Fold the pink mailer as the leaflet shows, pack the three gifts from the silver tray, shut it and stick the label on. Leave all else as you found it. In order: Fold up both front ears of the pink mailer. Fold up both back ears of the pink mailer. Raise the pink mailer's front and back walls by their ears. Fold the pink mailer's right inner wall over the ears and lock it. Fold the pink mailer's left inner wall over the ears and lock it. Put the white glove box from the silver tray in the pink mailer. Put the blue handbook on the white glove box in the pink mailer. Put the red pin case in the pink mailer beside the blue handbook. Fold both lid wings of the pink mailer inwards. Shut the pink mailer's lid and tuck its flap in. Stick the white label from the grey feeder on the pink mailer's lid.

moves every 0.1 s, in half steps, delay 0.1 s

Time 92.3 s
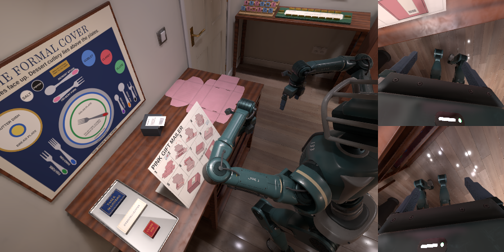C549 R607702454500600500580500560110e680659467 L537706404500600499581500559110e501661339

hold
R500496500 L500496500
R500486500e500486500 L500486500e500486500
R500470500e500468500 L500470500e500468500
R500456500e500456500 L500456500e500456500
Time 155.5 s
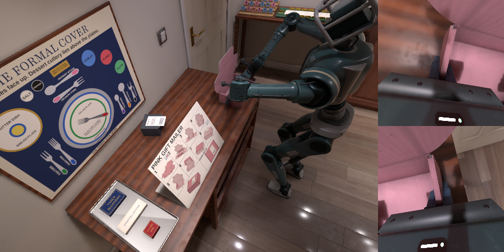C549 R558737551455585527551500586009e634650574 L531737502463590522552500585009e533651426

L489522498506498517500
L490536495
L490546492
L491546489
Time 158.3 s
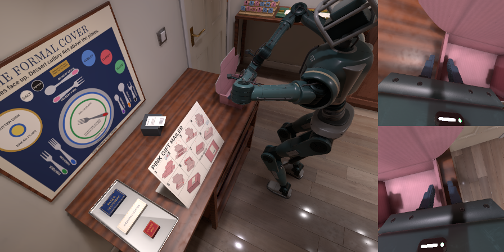C549 R568716549461589524551499586032e644634577 L536717496462590523553500585032e536641413

R553460537500460481500 L478420433473538473540
R551472538501446480500 L474420434469552470539
R545482535503438479500 L471424440469560470500
R540486536505434478500e551496517 L467424443471564474500
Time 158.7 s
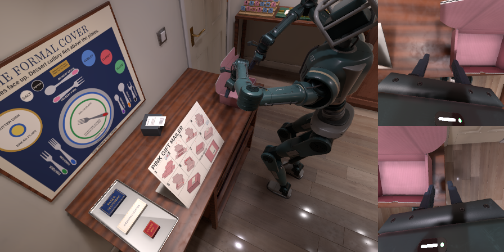C549 R578708556468594512521494598032e659632584 L531700482486598512576503565065e540637401

R542486535506432480500 L465420442476568482500
R543484534506432480500 L459416441486574490500e511484483
R543484534506430480500 L453414440492578495500e514486477
R543484534505430478500 L449414440496580498500e512490478
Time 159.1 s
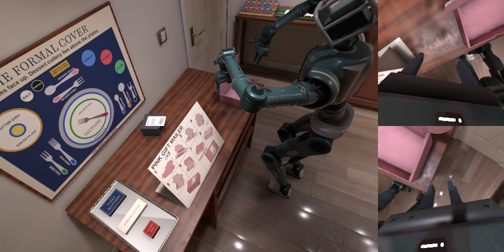C549 R587705563478598503472491596032e668632586 L523682470500600501598500519081e542634397

R545486535505430478500 L447422437497574499500e510494482
R543484534506430480500 L443432434498562501500e510496482
R541486533504434481500 L433450422498546501500e510502479
R534488526504444483500 L418468408500526500500e511506476
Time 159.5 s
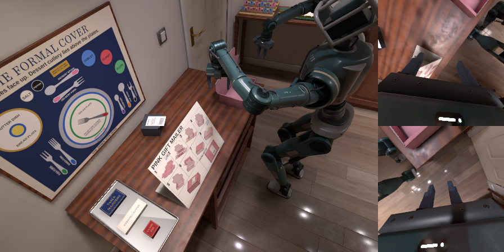C549 R596701570492600499428495570032e673633587 L511667457501600500595499470081e544633392

R524492518504462488500 L408484395500510500500
R510496508 L405490390
L413494399
R500502500500500500500 L427496417
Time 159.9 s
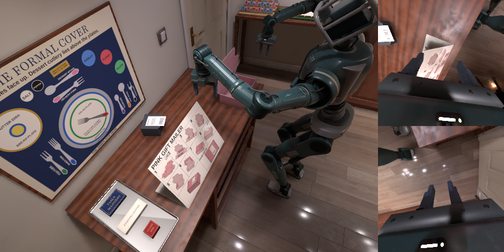C549 R600700574499600500415499552032e673633587 L493663435501600501593499463081e545635390

R500502500 L450496445
L476500475
hold
L498502501
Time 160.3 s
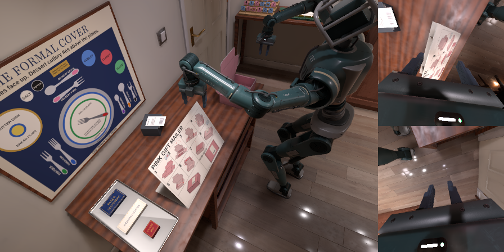C549 R600700574499600500415499552032e673633587 L484662425501600500593499463081e544635391

hold
E509499
E533497
E564495
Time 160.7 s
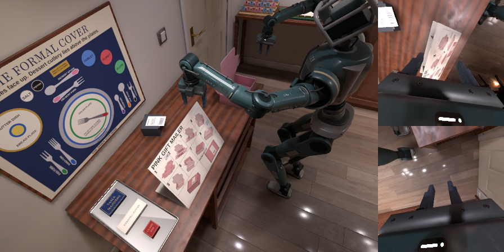C549 R600700574499600500415499552032e673633587 L484662425501600500593499463081e544635391

E587493
E591493
E572494
hold
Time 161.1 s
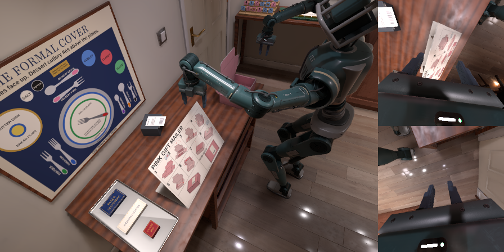C549 R600700574499600500415499552032e673633587 L484662425501600500593499463081e544635391

hold
hold
hold
hold
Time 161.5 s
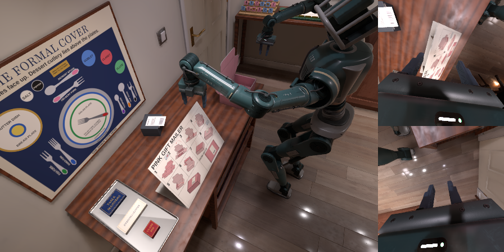C549 R600700574499600500415499552032e673633587 L484662425501600500593499463081e544635391

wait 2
B500501500
B499503500
B499505499
B498508499
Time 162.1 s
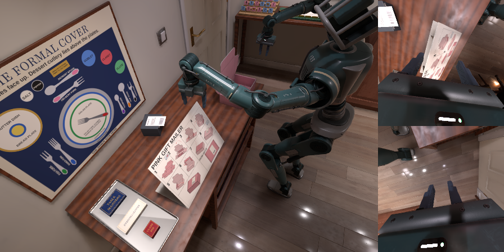C549 R600700573499600500415499552032e673633586 L483662425500600500593499463081e544635390

B498511498
B497515498
B496517498
B495520498
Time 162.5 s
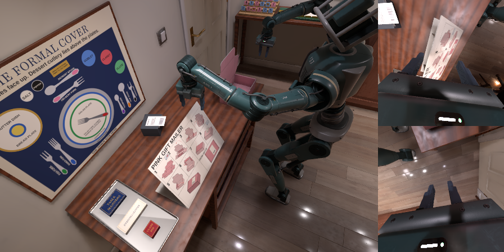C549 R598700568499600500415499552032e671633581 L480662420501600500593499462081e541635386

B495522497
B495525496
B494527496
B494529496
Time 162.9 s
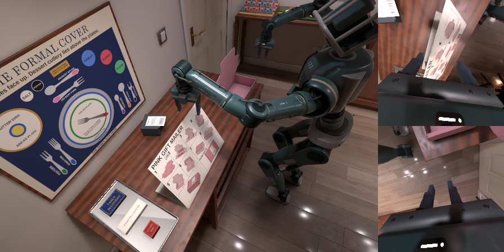C549 R594700559499600500415499553032e667633571 L475662413501600500592499461081e535635377

B493531496
B493533495
B492534495
B492536495
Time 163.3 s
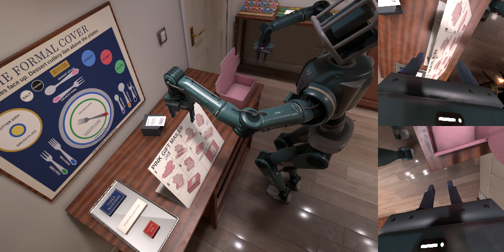C549 R589700547499600500416499554032e663633559 L468662403501600500592499460081e528635367

B492537495
B492539495
B492539495
B491540494
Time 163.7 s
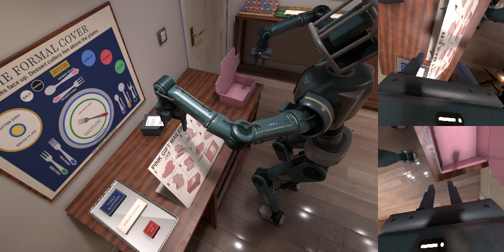C549 R583700534499600500417499556032e657633544 L460662391501600500591499459081e519635354

B491541494
B491542494
B491541495
B491541495
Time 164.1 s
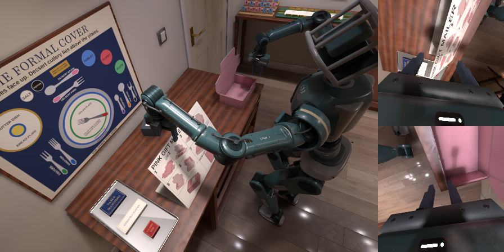C549 R576700519499600500418499557032e650633528 L451662378501600500590499457081e509635340

B491541494
B491541494
B491540494
B492538495
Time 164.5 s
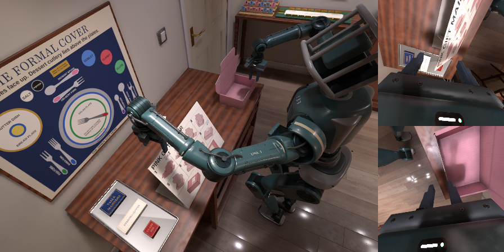C549 R569700505499600500419499558032e643633513 L442662366501600500590499456081e499635327

B492537495
B492536495
B492535495
B493533496
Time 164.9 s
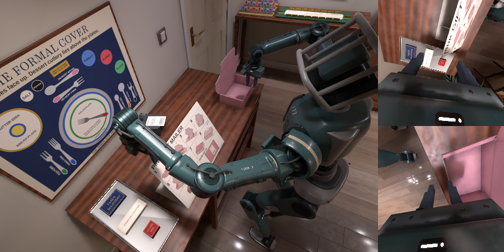C549 R563700492499600500420499560032e637633499 L433662355501600500589499455081e490635315

B493531496
B494530496
B494527496
B495525497
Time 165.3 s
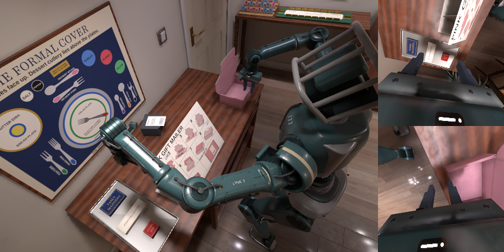C549 R557700482499600500420499561032e631633488 L426662346501600500589499453081e483635306

B495522497
B496520497
B496517497
B497514498
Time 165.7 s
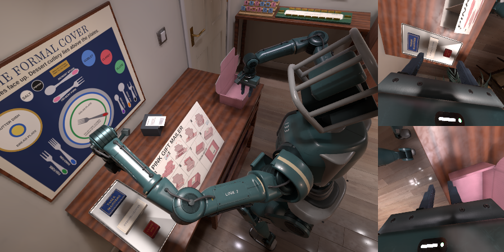C549 R553700475499600500421499561032e628633480 L421662341501600500588499453081e477635300

B497511499
B498509499
B499506499
hold
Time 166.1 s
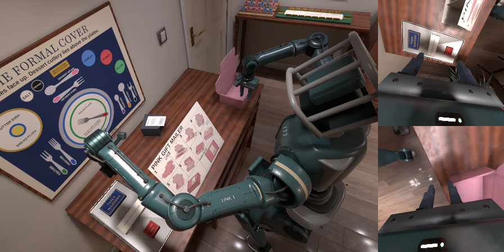C549 R552700471499600500421499562032e626633476 L419662338501600500588500452081e475635297

hold
hold
hold
hold
L485528489500502500500
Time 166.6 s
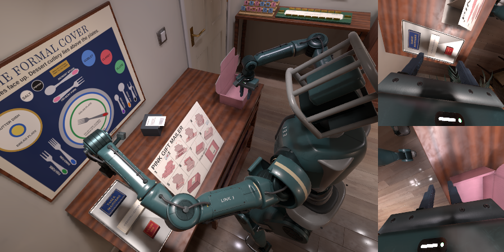C549 R552700472499600500421499562032e626633476 L419662338501600500588499452081e475635297

L471560480500504500500
L458588469500504500500
L453598466500506502500
L455602466
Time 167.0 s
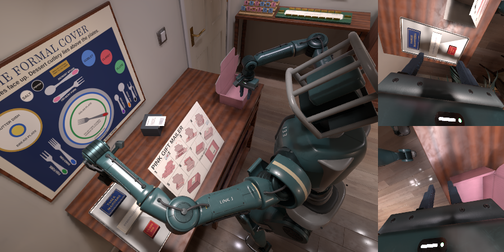C549 R552700472499600500421499562032e626633476 L412676333501600500587499450081e474641295

L460604471500504502500
L468610479500504500500e497530503
L478616487e495528505
L486618493e494530508
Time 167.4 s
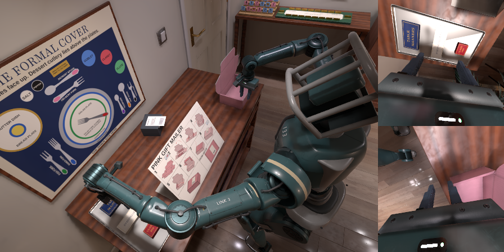C549 R552700472499600500421499562032e626633476 L405698328500600500585500448081e472648296

L490618494
L491604496
L493584496
L496548499
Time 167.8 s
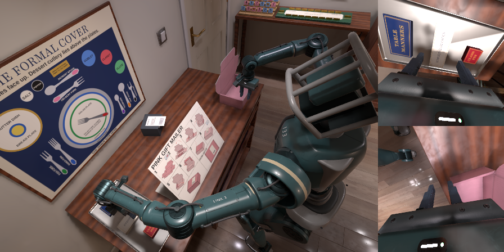C549 R552700472499600500421499562032e626633476 L402722327501600500585500448081e471655299

L498516500
hold
hold
L502526501500500500489
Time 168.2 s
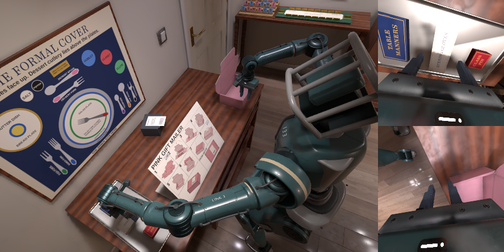C549 R552700472499600500421499562032e626633476 L402726327500600500585500448081e471656300

L502554501500502500500
L502564501
L500552502
L500530502
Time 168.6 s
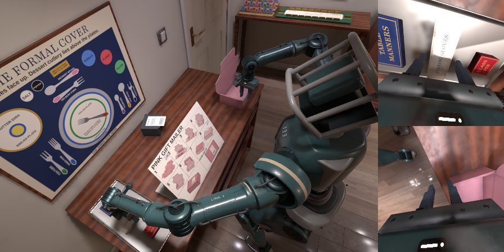C549 R552700472499600500421499562032e626633476 L403736327500600500585500447070e470660302

L500510500
hold
L500500500500500502482
L500500500
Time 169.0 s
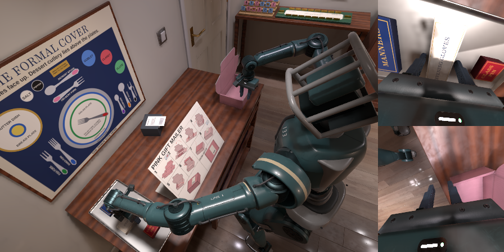C549 R552700472499600500421499562032e626633476 L403738327500600500585500447069e470661302

hold
hold
hold
hold
L500476500
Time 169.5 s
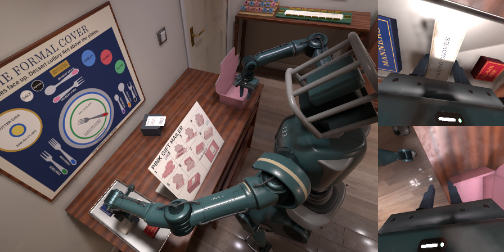C549 R552700472499600500421499562032e626633476 L403738327499600500585501447054e470661302

Re500500500 L500448500e502472491
L502418501
L505398503
L505382503
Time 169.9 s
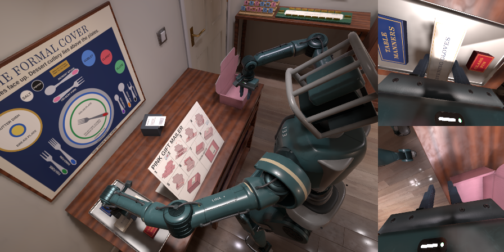C549 R552700472499600500421499562032e626633476 L403723327499600500585501447054e471654298

L505376505
L508374506
L510378508500500498500e505460503
L519378512e507454502
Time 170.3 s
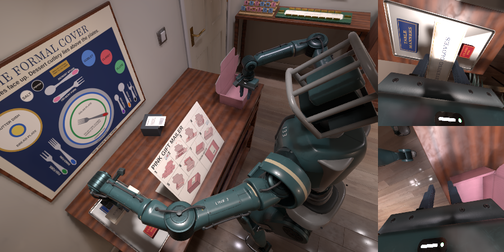C549 R552700472499600500421499562032e626633476 L405697328499600500585501447054e473647296

L531380517
L545384524
L550388529
L548406527
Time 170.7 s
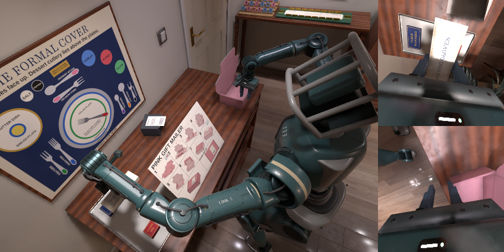C549 R552700472499600500421499562032e626633476 L413672333500600500585501447054e474639295

L538426522
L521458511
L507486504
hold
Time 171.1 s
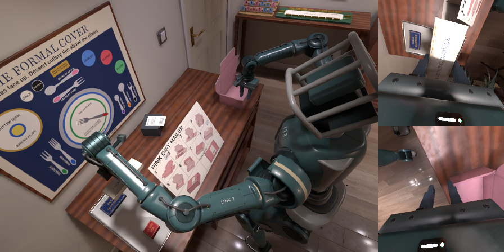C549 R552700472499600500421499562032e626633476 L418662336500600500585500447054e475636296

hold
L500500500
hold
B501498499
B503494495
B506488489
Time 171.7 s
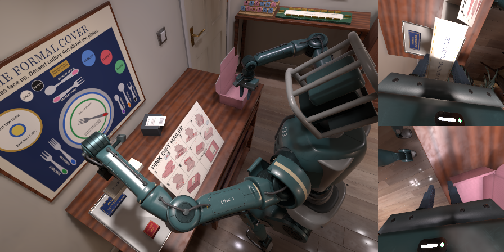C549 R552700472499600500421499562032e627633477 L418662337500600500585500447054e475636297

B508482483
B511476478
B513472474
B515468471
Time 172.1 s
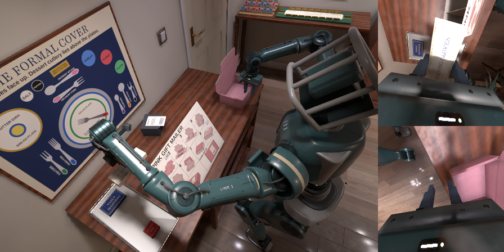C549 R562700482499600500425499566032e638633485 L421662354500600500582500442054e475636314

B516465469
B517463467
B517463466
B517464467
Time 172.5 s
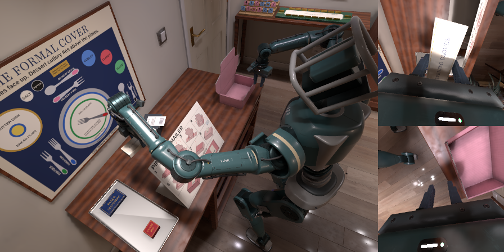C549 R580700500499600500431499573032e657633495 L428662386500600500576500435054e479636341

B516466469
B515468471
B513472475
B511477479
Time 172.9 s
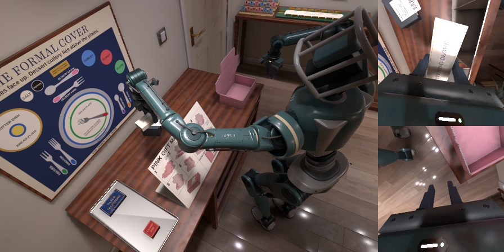C549 R599700516499600500438499578032e674633504 L437662415500600500570500428054e484636365

B508483484
B505489490
B502495496
hold
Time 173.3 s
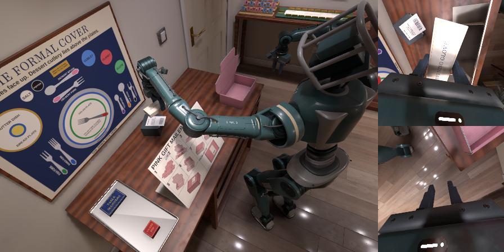C549 R608700522499600500441499581032e681633506 L443662429500600500567500425054e486636374

hold
hold
hold
L533500518500496500500
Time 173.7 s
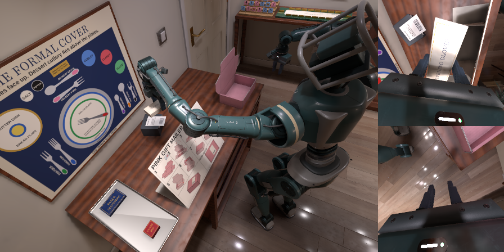C549 R608700522499600500441499581032e681633506 L442662428500600500567500425054e486636374

L566500536500490500500
L593500550500486500500
L607498559500484500500
L616500563500484500500e502488512
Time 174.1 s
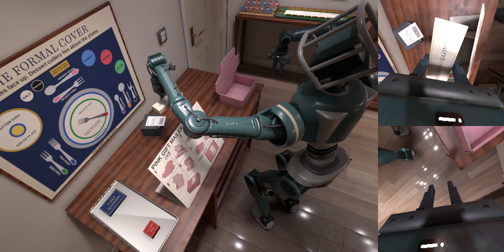C549 R608700522499600500441499581032e681633506 L457662436500600500572500431054e486637374

L623500566500482500500e504480523
L622500564501482497500e505476534
L620500565501484497500
L618502566502484499500
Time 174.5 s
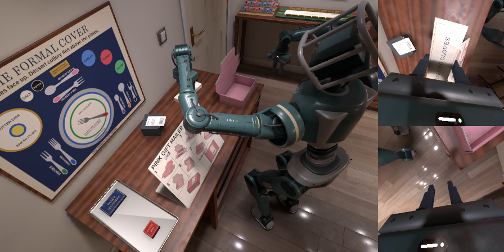C549 R608700522499600500441499581032e681633506 L482662449500600500580500440054e487632380

L619508568500484500500
L613526565499488498500e513476564
L605544562501492497500e515482563
L596562560e514494566
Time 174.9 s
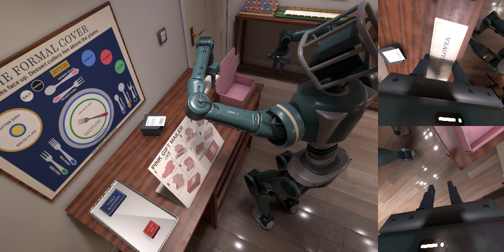C549 R608700522499600500441499581032e681633506 L506666462500600500586500448054e489628393

L593576562e518504575
L589580564e521510580
L587580568e529510587
L578578575
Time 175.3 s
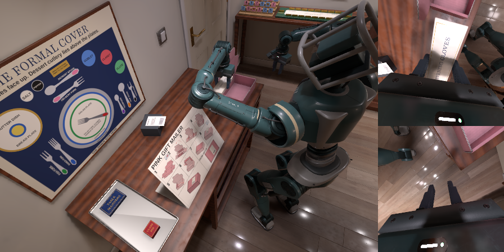C549 R608700522499600500441499581032e681633506 L525681475500600500586500449054e494629409

L568580588
L561578594
L554576598
L553576601
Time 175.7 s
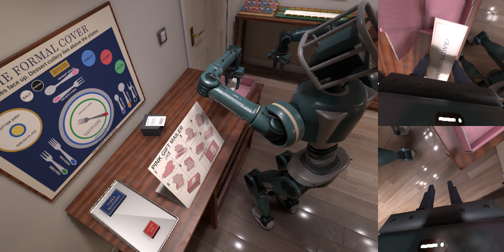C549 R608700522499600500441499581032e681633506 L539697493501600499586499449054e504636430

L551576602e581544590
L551576598
L549576590
L537580569
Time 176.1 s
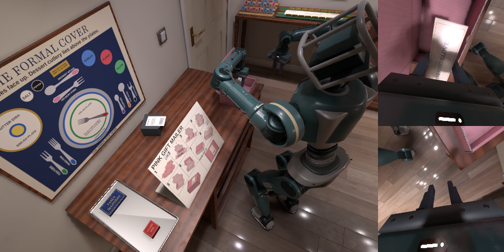C549 R608700522499600500441499581032e681633506 L550713513501600499586499449054e522647447

L522584547
L509584525
L501580511
L499564503501500502500
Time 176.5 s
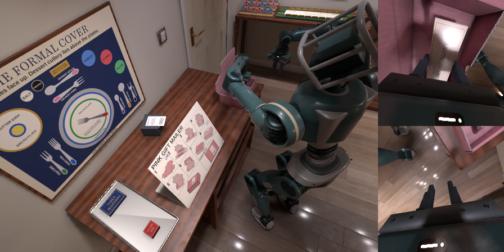C549 R608700522499600500441499581032e681633506 L555731521501600500586499449054e531660452

L498544501e511520503
L500522500
hold
hold
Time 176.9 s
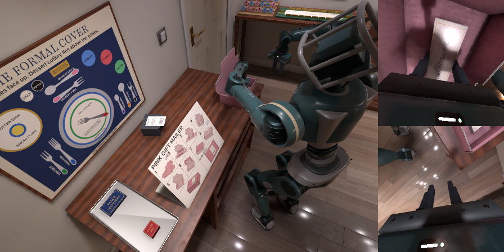C549 R608700522499600500441499581032e681633506 L555739521500600500586500449054e533662453

hold
hold
hold
L497498499
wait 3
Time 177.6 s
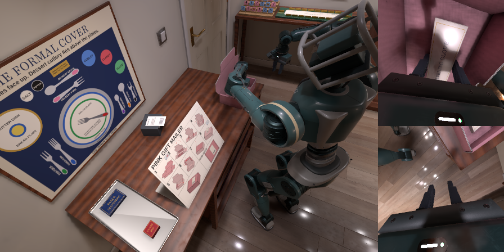C549 R608700522499600500441499581032e681633506 L554739521500600500586500449054e533662453

L500502500500500500490
L500504500500500500513
hold
hold
hold
